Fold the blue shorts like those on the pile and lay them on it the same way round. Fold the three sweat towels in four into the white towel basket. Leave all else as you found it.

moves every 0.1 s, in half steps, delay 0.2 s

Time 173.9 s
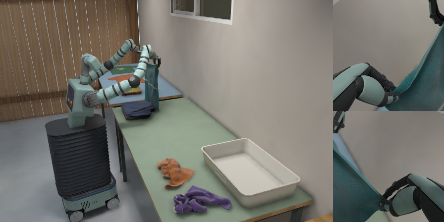C522 R476631806503598521571483568000t515537603i518550604m503538605e436639729 L448631857520598492404518477001t513470605i518457606m503456605e362640868

hold
R496490498 L494490498
R493476497501500498500e493484506 L493476497e500484489
R491458496e487466506 L491458494501500498500e495464485
R490444494e480454511 L490444494e494452478
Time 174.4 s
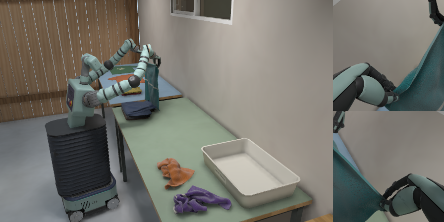C522 R476630806503598521571483568000t515537603i518550604m503538605e436639729 L448630857520598492404517477001t513470605i518457606m503456605e362640868

R491446496e481458516 L491446496e498454473
R496454498e483458515 L498454499e499456476
R502460501500500500500e481458514 L501460503e496456477
R502460501e481458514 L502462501e499456476
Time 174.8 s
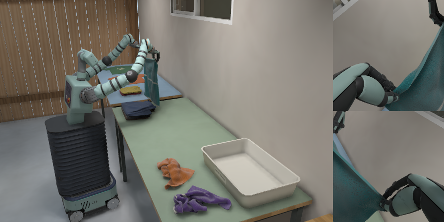C522 R475618806504598522571482568000t515537603i518550604m503538605e432629730 L447618856521597492404519477001t513470605i518457606m503456605e361630864

R501462503e482460517 L502462501e500458474
R501472503e485466516 L500470500e501464481
R500488500500500500500 L502488501e503484486
R500500500 L501500503
